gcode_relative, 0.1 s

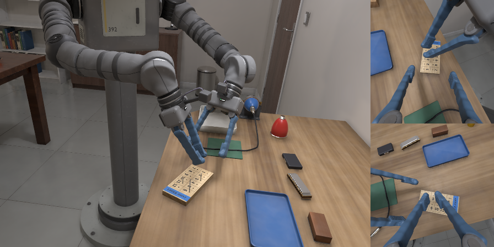R 751 2 893, 32 36 -88, 74 -67 0, 15. L 701 58 885, 25 -54 -80, -90 -43 0, 96. Camera 1280 -342 1303, -78 44 -45, 46 89 6

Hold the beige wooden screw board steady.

T1 G91 G1 X-0.4 Y1.0 Z-1.2 A0.5 B-0.4 C0.6 S15.3
T2 G91 G1 X0.9 Y0.6 Z-0.2 A0.1 B0.0 C0.6 S96.0
